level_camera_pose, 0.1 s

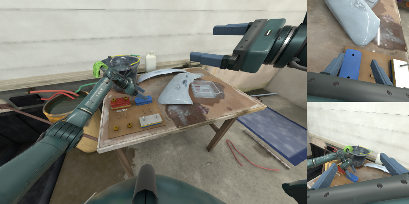R 140 52 302, -70 7 71, 64 -39 67, 110. L -57 359 503, 70 68 20, 29 -1 -96, 69. Base. Camera 435, 0 64 77, 100 0 0
R535513326430507571564461567110 L486590376570568520529499404069 B500500500

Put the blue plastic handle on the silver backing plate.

L485590379569569520528500404069
